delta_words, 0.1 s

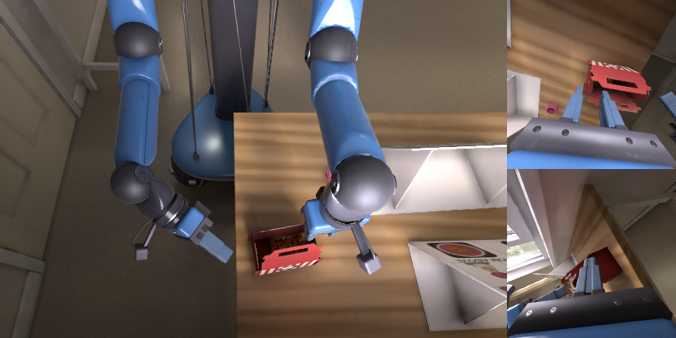R -22 641 122, 71 54 -44, -46 84 28, 0. L 161 585 157, 0 100 0, -98 0 -19, 32. Base. Camera 746, 5 90 44, 100 -6 0

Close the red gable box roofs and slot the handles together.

R right 0 L right 4 down 22 cw 1 close 2 B500500500
